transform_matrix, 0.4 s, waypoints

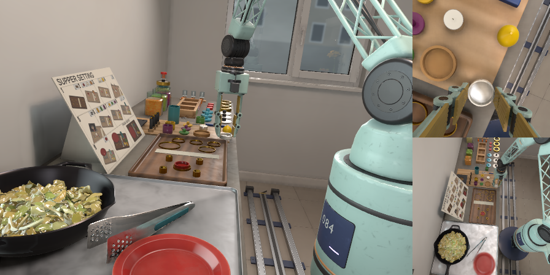R 255 -637 46, 0 0 -100, -100 -1 0, 53. Base. Camera 596 599 385, -20 -94 -28, -98 18 9
matrix: 0.005 -1.000 0.000 0.255 -1.000 -0.005 0.005 -0.637 -0.005 0.000 -1.000 0.046; gripper: 0.053
base: 0.000 0.000 0.000

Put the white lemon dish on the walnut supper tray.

matrix: 0.005 -1.000 0.000 0.285 -1.000 -0.005 0.003 -0.596 -0.003 0.000 -1.000 0.080; gripper: 0.047
